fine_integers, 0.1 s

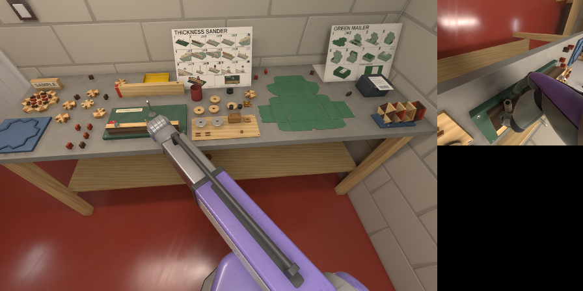R 518 609 46, 84 -2 -54, -34 76 -55, 16, tips 15 23 122, 15 74 122, 6 35 86, -8 31 78, -18 32 70. Base. Camera 26 198 730, 57 20 -80, 33 -94 0
51838,60897,4579,-7402,20403,-4256,1632,1455,2332,12179,1471,7379,12250,637,3548,8590,-822,3113,7784,-1805,3246,6962,0,0,0

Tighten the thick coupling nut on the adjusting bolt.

51902,60908,4571,-7412,20402,-4241,1617,1471,2329,12182,1485,7184,12248,639,3599,8671,-859,3102,7688,-1798,3246,7097,-1,1,1
